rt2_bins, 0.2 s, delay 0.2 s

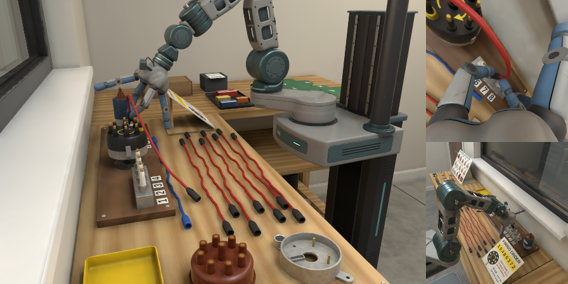R 624 -109 980, 60 5 -80, 9 -100 0, 21, tips 0 -20 157, 122 0 139, 0 20 157, -122 0 140. Base. Camera 755 963 1283, -32 -88 -36, -94 34 -2

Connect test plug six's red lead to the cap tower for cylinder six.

0 103 126 141 125 158 128 223 128 128 128 128 128 128 128 128 128 128 128 128 128 128 128
